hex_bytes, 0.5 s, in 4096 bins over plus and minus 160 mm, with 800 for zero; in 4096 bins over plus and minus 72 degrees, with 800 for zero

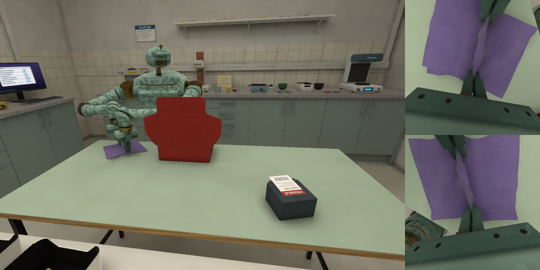R -510 460 1109, 11 99 -13, -78 1 -63, 3. L -437 461 1017, -12 98 14, 78 1 63, 4. Base. Camera 487, -1 35 94, 100 2 0

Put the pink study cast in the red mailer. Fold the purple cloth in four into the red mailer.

9407B83157FE8167DCFE889D85F3088117FF7DDFBB800800800
